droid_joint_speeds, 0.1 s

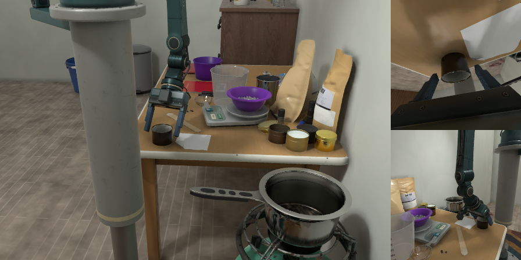R joints -29 90 92 -1 34 0, 223 126 539, -52 -28 -81, 48 -88 -1, 86. Camera -326 -654 986, 60 68 -43, 75 -66 0

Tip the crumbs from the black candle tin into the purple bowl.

[0.00, 0.01, -0.01, 0.00, 0.00, 0.00, 0.48]
